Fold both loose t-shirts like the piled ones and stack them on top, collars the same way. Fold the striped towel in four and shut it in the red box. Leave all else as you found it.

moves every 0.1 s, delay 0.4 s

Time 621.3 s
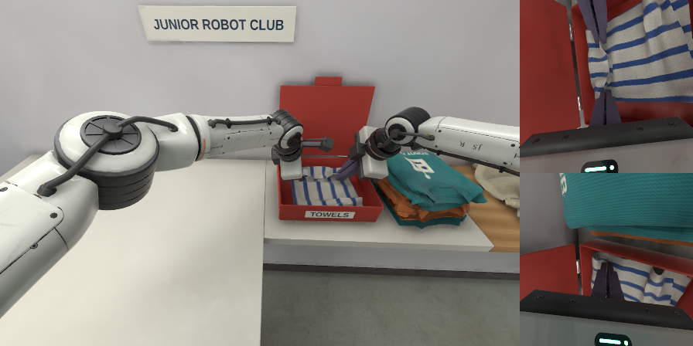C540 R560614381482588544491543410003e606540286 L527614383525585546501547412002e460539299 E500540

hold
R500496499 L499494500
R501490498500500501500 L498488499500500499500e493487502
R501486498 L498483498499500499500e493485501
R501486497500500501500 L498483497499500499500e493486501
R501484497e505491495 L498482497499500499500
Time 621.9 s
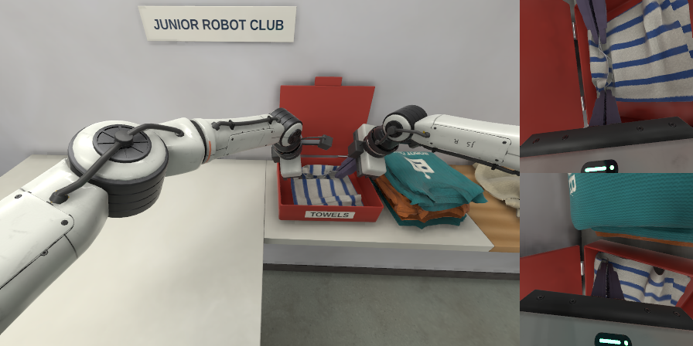C540 R560614383482588544491543410003e605540287 L528614384525585546501547412002e461540299 E500540

R501482497500500501500e505490495 L498480497
R500481497e503491497 L498478497499501499500
R500482497e504492495 L498480497
R501482497500499501500e504493496 L497480498
R501481497 L498479497499500500500
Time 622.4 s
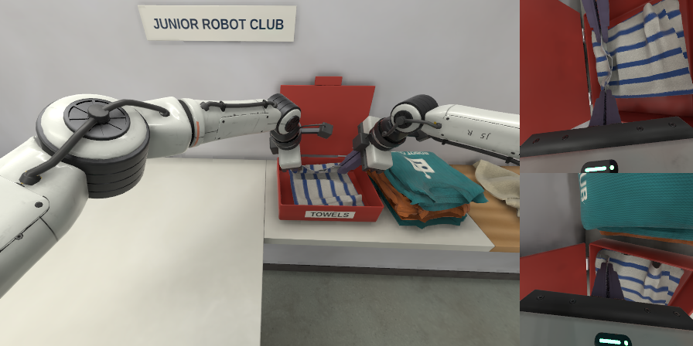C540 R560607381481587544491543410003e607536285 L526606383526585545502546411002e457533300 E500540

R500481497 L498479497
R500483498 L498481498
R501490499 L499489498500500499500
L500497499
R500500500
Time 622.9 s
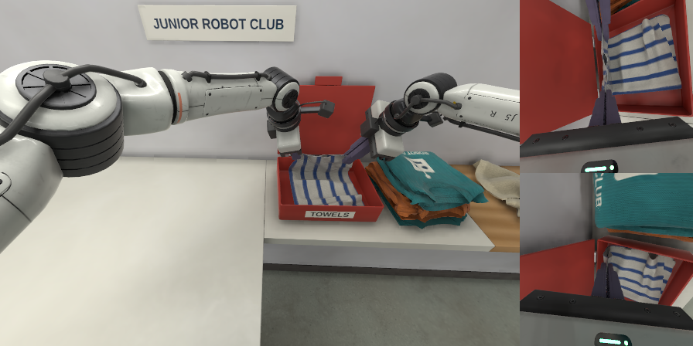C540 R560597379479587544491543410003e609532283 L525594381527586544501545411002e454526299 E500540

hold
R500499501 L500499501
R500495505501500500500 L500495504501500500500
R500490508 L500491508502500499500
R500488509501500500500 L501488510503500499500
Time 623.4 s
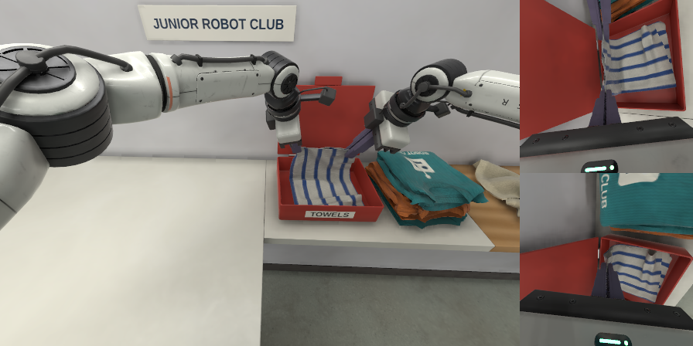C540 R561592379479587544491543410003e610530282 L525589380528586544502545411002e452523299 E500540

R500488510 L501488510504500499500
R501489510501501500500 L501488510504500499500
R501489509 L500488510503499499500
R500493505501500500500 L500493506
L500498502501500500500
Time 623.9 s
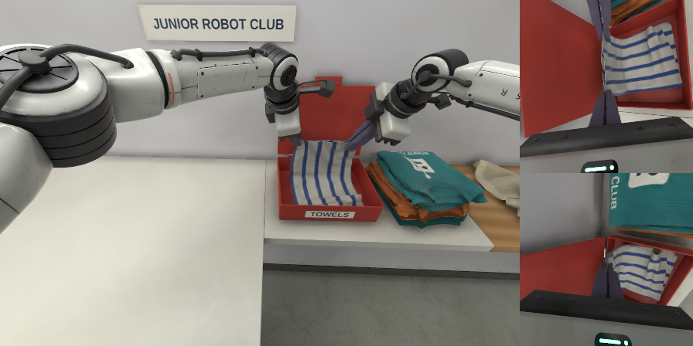C540 R561588382479587545491544411003e608529283 L525585384529584546502548412002e453523299 E500540

hold
hold
hold
hold
hold
